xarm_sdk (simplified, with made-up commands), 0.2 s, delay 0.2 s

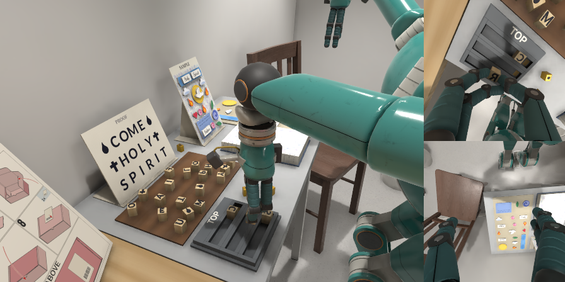R 327 -216 1043, 0 0 -100, 0 100 0, 126, tips 0 -75 146, 12 74 147, -12 74 147. L 344 433 845, -1 2 -100, 55 -83 -2, 0, tips 0 14 145, 12 -15 147, -12 9 131. Base. Camera 195 842 1223, 43 -77 -47, -88 -47 -4
right.set_servo_cartesian([327.3, -215.8, 1043.5, -179.9, 0.1, 180.0])
right.set_gripper_position(850)
right.move_thumb(0.0, -74.9, 145.6)
right.move_index(11.5, 73.6, 146.7)
right.move_middle(-11.5, 73.6, 146.7)
left.set_servo_cartesian([343.5, 433.3, 845.4, -178.7, -0.4, 33.5])
left.set_gripper_position(0)
left.move_thumb(0.0, 14.0, 145.5)
left.move_index(11.5, -14.9, 147.0)
left.move_middle(-11.5, 9.4, 130.6)
base.move(0.0, 0.0, 0.0)

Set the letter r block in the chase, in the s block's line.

right.set_servo_cartesian([327.8, -215.8, 1043.1, -179.9, 0.1, 180.0])
left.set_servo_cartesian([323.9, 448.3, 843.5, -178.4, -0.2, 22.9])
left.set_gripper_position(3)
left.move_thumb(0.0, 6.7, 142.6)
left.move_index(11.5, -8.8, 144.9)
left.move_middle(-11.5, 10.9, 129.8)
base.move(-0.1, -0.1, 0.0)
